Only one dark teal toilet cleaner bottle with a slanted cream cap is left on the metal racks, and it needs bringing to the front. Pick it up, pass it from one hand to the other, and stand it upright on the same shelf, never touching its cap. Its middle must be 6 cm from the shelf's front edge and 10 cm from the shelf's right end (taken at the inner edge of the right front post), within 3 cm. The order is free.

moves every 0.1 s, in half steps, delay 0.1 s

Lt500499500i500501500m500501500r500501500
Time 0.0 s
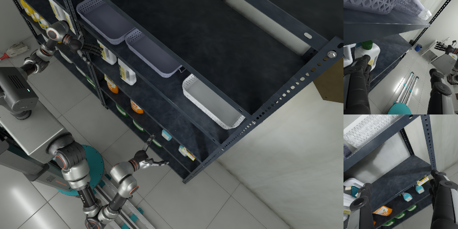C564 R515786331574537557542541419126t500425645i523574647m500574647r477574647e442826251 L421778465585539465482459411126t500576645i523426647m500426647r477426647e323822481

R499504508500498500500t500506500i500494500m500494500r500494500 L498502500t500495500i500505500m500505500r500505500
R497510520498492498500t500511500i500489500m500489500r500489500 L494508497502500498500i500505500m500505500r500505500
R494518538497484493500t500511500i500489500m500489500r500489500 L489514494507498497500t500495500i500505500m500505500r500505500
R489526555497478491500t500509499i500490499m500490499r500490499 L483518493509498495500t500496502i500502501m500502501r500502501
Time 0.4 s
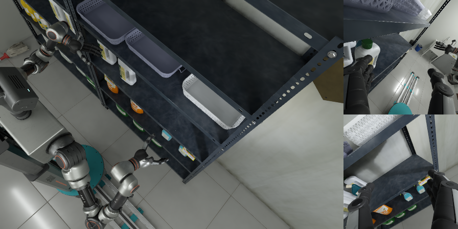C564 R514788336571536561548539421112t500434646i523564647m500564647r477564647e442827252 L420779464586539466482461410121t500571645i523431647m500431647r477431647e321824480

R485532568495472491500t500507499i500489499m500489499r500489499 L477524492509498493500t500482504i500509502m500509502r500509502
R482536576496468489500t500506500i500491500m500491500r500491500 L471532489511498492500t500497501i500502500m500502500r500502500
R477538577496468489500t500506500i500495500m500495500r500495500 L468538487514498490500t500485503i500508502m500508502r500508502
R473538577496466489500t500505500i500499500m500499500r500499500 L466542484514496490500t500507497i500496498m500496498r500496498
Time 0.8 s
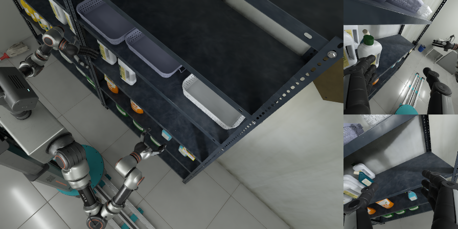C564 R510796353558533574567532433095t500441645i523553647m500553647r477553647e443829254 L414786462589536471481471406108t500562648i523437648m500437648r477437648e310830474

R466538575496466489500t500508501i500493500m500493500r500493500 L464544484516496490500
R460536571496466489500t500499500i500499500m500499500r500499500 L462544482516496490500i500495498m500495498r500495498
R453536567494466487500t500503499 L462542484516496488500e438536433
R445534566494466487500t500501499 L464542484516496488500e441534428
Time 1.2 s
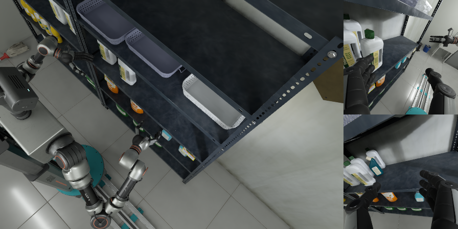C564 R503803367543532585583524449088t500444646i523550647m500550647r477550647e445829255 L407795459592533478483482403116t500567646i523433646m500433646r477433646e299836466

R439534561496466489500 L466540484516498490500e445528428
R436534559496466489500 L470536487513498492500
R429532553494466489500 L473530490511498494500
R423530550493466491500 L479526493509498495500
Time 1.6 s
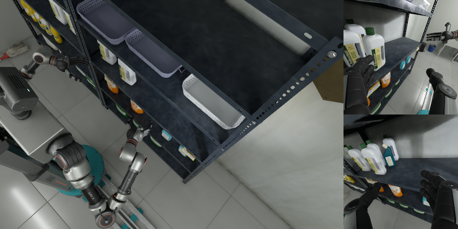C564 R488811381523532592595514471088t500446645i523552647m500552647r477552647e450828256 L399803456595528483484495401117t500568645i523433646m500433646r477433646e287842450

R419530548495466491500 L485518494507498497500
R416530545496466489500 L491514494505498497500
R419526540496468489500 L494508497
R426522535495472491500
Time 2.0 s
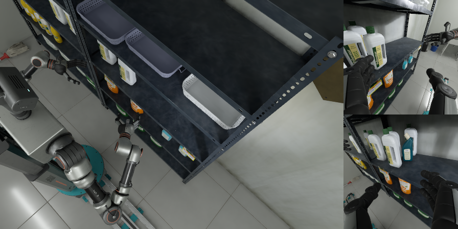C564 R470818392502535594600505496088t500446645i523552647m500552647r477552647e456827260 L396807455596526486486500401118t500568645i523433646m500433646r477433646e281844440

R443518527495478493500
R461512518497484495500
R478506509498490498500
R491502503
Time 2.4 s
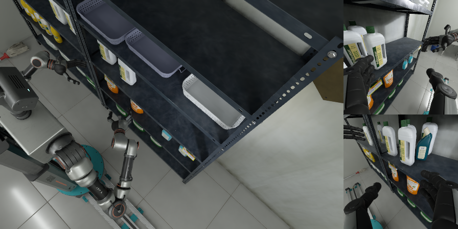C564 R458821397490537592599500511088t500446645i523552647m500552647r477552647e461829266 L396807455596526486486500401118t500568645i523433646m500433646r477433646e280844439

hold
hold
hold
B500498503
B500492512
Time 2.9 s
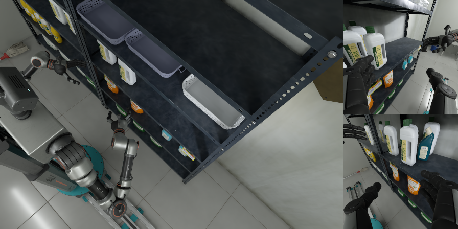C564 R457821397489537592599500512088t500446645i523552647m500552647r477552647e462829266 L396807455596526486486500401118t500568645i523433646m500433646r477433646e280844439

B500485524
B500478536
B499471546
B497465555
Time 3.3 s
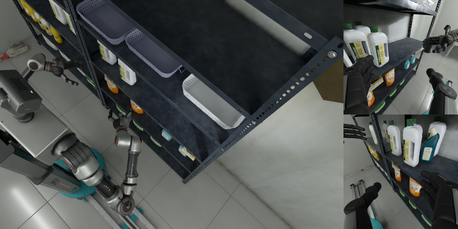C564 R459821401480538590598500522088t500446645i523552647m500552647r477552647e476829271 L391807452597526496496500400118t500568645i523433646m500433646r477433646e278844424

B496461563
B494458569
B491457573
B489457575
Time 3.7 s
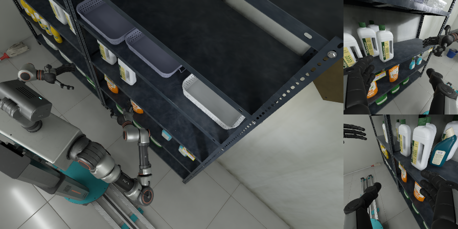C564 R458821407461537584591500542088t500446645i523552647m500552647r477552647e502829284 L382807443595526517517500401118t500568645i523433646m500433646r477433646e276844392

L500500500 B486459575
B484461573
B484465569
B484470564
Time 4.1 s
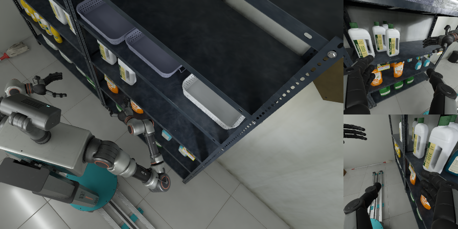C564 R452821410443537573579500561088t500446645i523552647m500552647r477552647e523829300 L369807428589526538539500408118t500568645i523433646m500433646r477433646e278844355

B485475557
B487480548
B489485538
B492490527
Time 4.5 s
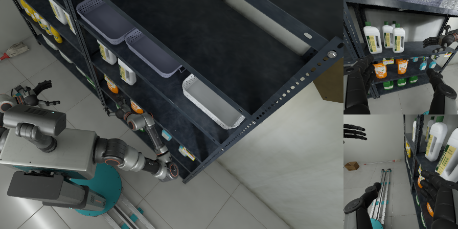C564 R446821411434537565570500572088t500446645i523552647m500552647r477552647e531829311 L362807417583526550552500414118t500568645i523433646m500433646r477433646e281844335

B496495515
hold
hold
hold
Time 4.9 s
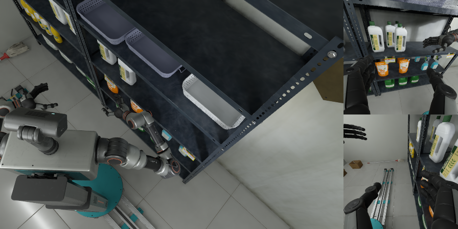C564 R443821412431537562567500574088t500446645i523552647m500552647r477552647e533829316 L359807414581526553555500416118t500568645i523433646m500433646r477433646e283844326

hold
hold
R500502500 L500502500
R500514500e500514500 L500514500e500514500
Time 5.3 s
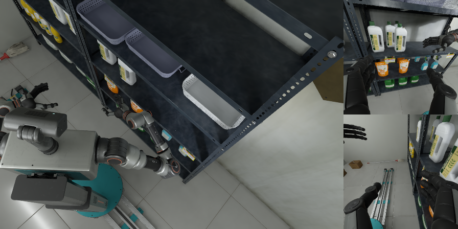C564 R444821412431537562567500574088t500446645i523552647m500552647r477552647e533829316 L359807414581526553555500416118t500568645i523433646m500433646r477433646e283844326

R500530500e500530500 L500530500e500532502
R500542500e500542500 L500542500e500542498
R500550500e499542496 L500550500e503544492
R500550500e499542496 L500550500e503542492
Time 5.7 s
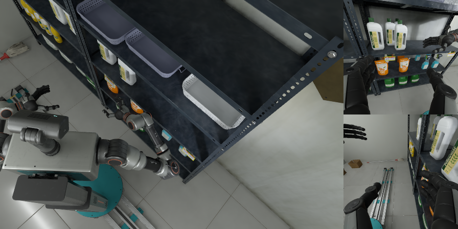C564 R443831412431537562567500574088t500446645i523552647m500552647r477552647e533837315 L359816414581526553555500416118t500568645i523433646m500433646r477433646e283852325

R500542500e500540500 L500542500e500540498
R500538500e500540502 L500538500e500540502
R500534500e499540504 L500536500e497540506
R500524500e503536509 L500524500e494534511
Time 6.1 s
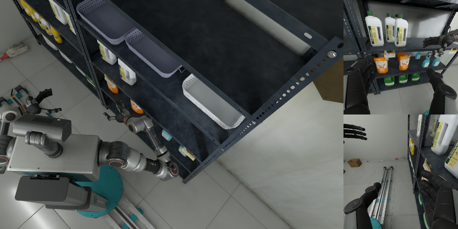C564 R443840411431537562567500574088t500446645i523552647m500552647r477552647e533846315 L359825414581526553555500416118t500568645i523433646m500433646r477433646e283861325

hold
hold
hold
R500502500 L500502500
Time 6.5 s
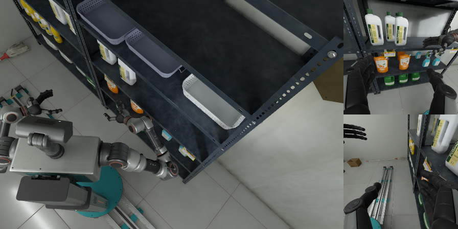C564 R443841411431537562567500574088t500446645i523552647m500552647r477552647e533848316 L359826414581526553555500416118t500568645i523433646m500433646r477433646e283863326

hold
R504500503
R515496510
R531494523
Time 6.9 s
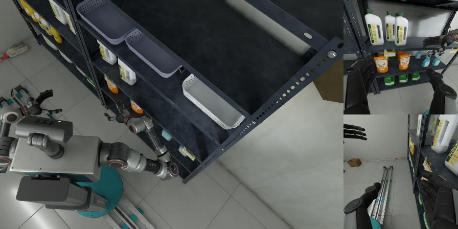C564 R445840413431537562567500574088t500446645i523552647m500552647r477552647e534848316 L359826414581526553555500416118t500568645i523433646m500433646r477433646e283863326

R549490538500498500500
R563486549
R574482556500498500500e515482519
R580482559500498500500
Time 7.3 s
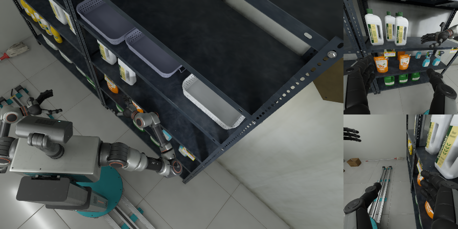C564 R458837423430538561566500576088t500446645i523552647m500552647r477552647e539842320 L359826414581526553555500416118t500568645i523433646m500433646r477433646e283863326

R581480562502498500500
R581482562500498500500
R581482562500498500500
R579480561
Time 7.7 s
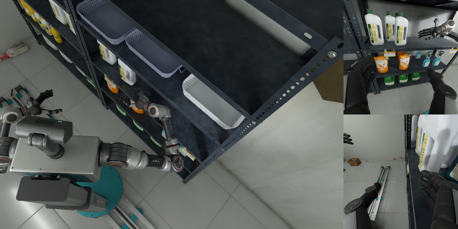C564 R474833435429538559564500577088t500446645i523552647m500552647r477552647e540841325 L359826414581526553555500416118t500568645i523433646m500433646r477433646e283863326

R579480561500498500500
R581482562
R581482564
R579482563500498498500
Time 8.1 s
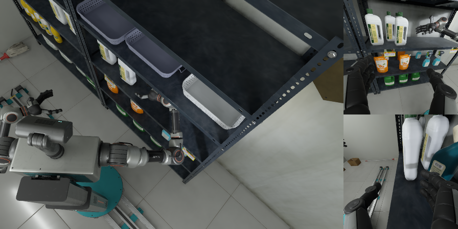C564 R492829448427537558562501578088t500446645i523552647m500552647r477552647e541838336 L359826414581526553555500416118t500568645i523433646m500433646r477433646e283863326

R579482565
R576484567500500500500
R574486571500498500500
R565490575
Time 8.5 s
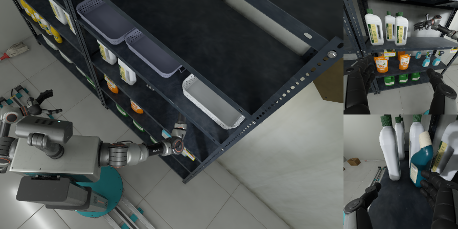C564 R512825465425537555560500580088t500446645i523552647m500552647r477552647e540831356 L359826414581526553555500416118t500568645i523433646m500433646r477433646e283863326

R544498576500500498500
R519504568500500498500
R499508546
R486510526
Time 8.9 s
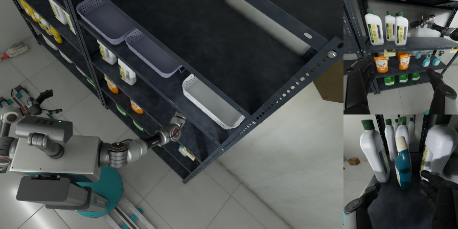C564 R518825478425537555559500581088t500446645i523552647m500552647r477552647e535826370 L359826414581526553555500416118t500568645i523433646m500433646r477433646e283863326

R488506510
hold
hold
R494508511
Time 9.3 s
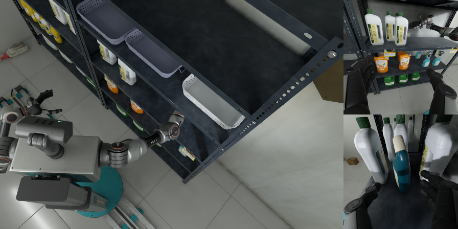C564 R516826480425537555559500580088t500446645i523552647m500552647r477552647e534826372 L359826414581526553555500416118t500568645i523433646m500433646r477433646e283863326

R484512522498498500500
R471518532
R462522536t500504500i500497500m500497500r500497500
R458522536t500506500i500495500m500495500r500495500
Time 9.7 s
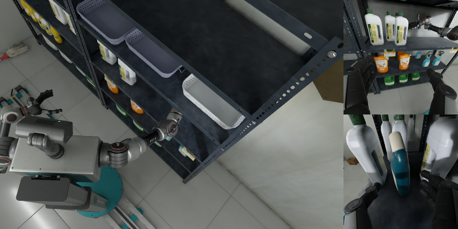C564 R510830487425538554558501581087t500447645i523552647m500552647r477552647e529826378 L359826414581526553555500416118t500568645i523433646m500433646r477433646e283863326

R456520533
R454524531i500495500m500495500r500495500
R457522529i500495500m500495500r500495500
R466516525i500495500m500495500r500495500
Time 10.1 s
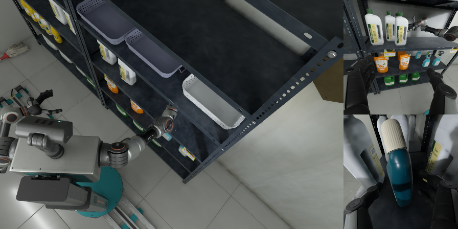C564 R500834494425538554558501581077t500451645i523546647m500546647r477546647e523827383 L359826414581526553555500416118t500568645i523433646m500433646r477433646e283863326

R475512518t500502500i500495500m500495500r500495500
R489506508t500503500i500495500m500495500r500495500
R498502502t500504500i500495500m500495500r500495500
Rt500504500i500495500m500495500r500495500
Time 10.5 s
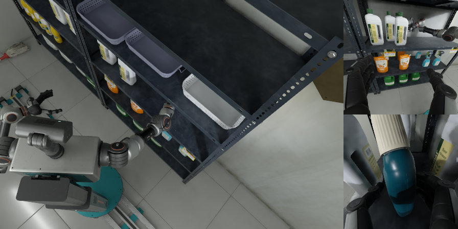C564 R497836496425538554558501581070t500453645i523541647m500541647r477541647e521827385 L359826414581526553555500416118t500568645i523433646m500433646r477433646e283863326

Rt500505500i500495500m500495500r500495500
Rt500505500i500495500m500495500r500495500
Rt500505500i500495500m500495500r500495500
Rt500505500i500495500m500495500r500495500
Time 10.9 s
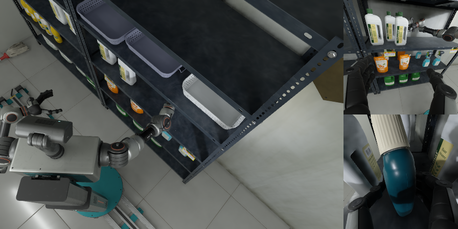C564 R497836496425538554559500581060t500458645i523535647m500535647r477535647e521828385 L359826414581526553555500416118t500568645i523433646m500433646r477433646e283863326

Rt500505500i500495500m500495500r500495500
Rt500501500i500495500m500495500r500495500
Ri500495500m500495500r500499500
Ri500495500m500495500
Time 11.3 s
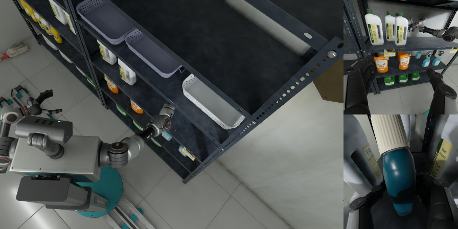C564 R497836496425538554559500581053t500460645i523530647m500530647r477532647e521828385 L359826414581526553555500416118t500568645i523433646m500433646r477433646e283863326

Ri500495500m500499500r500501500
Ri500495500m500501500
Ri500495500
R500498500t500501500i500499500m500499500r500499500
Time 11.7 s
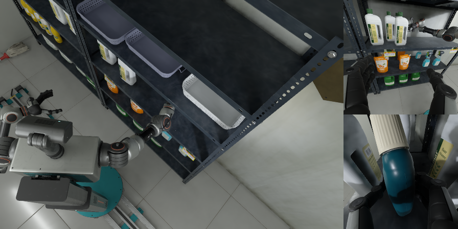C564 R497836496425538554559500581053t500459645i523525647m500530647r477532647e521828385 L359826414581526553555500416118t500568645i523433646m500433646r477433646e283863326

R500484498t500512499i500495499m500493499r500494499 L504500501
R505468495t500524495i500489496m500487497r500488497 L508500503
R523456483t500532491i500484494m500483495r500483496 L511498506500498500500
R544452469502502500500t500529491i500484494 L513496506
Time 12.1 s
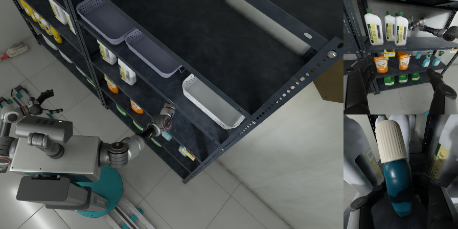C564 R499831495425538554559501581045t500464645i523523646m500527646r477529646e523826384 L361826415580526553555500417118t500568645i523433646m500433646r477433646e283864327

R565462450502504500500t500530491i500482495m500482495r500483496 L519496505500498500500
R573478435500504500500 L523498508
R554488419500506500500e547522422 L527496510500498500500
R519494408500506500500 L528496513500496500500
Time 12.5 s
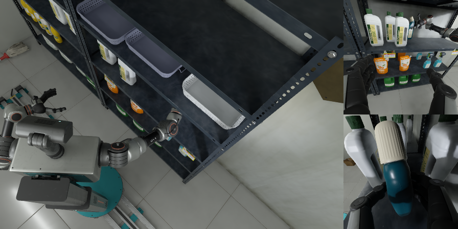C564 R512826484427538557561500579044t500464645i523522646m500526646r477528646e531825376 L365826417580526554556500417118t500568645i523433646m500433646r477433646e285865331

R476494407500506502500 L530496515
R443492412502504502500 L534496516502496500500
R428496419502504500500 L536496516500496500500
R425498423500504502500 L536496518500496500500
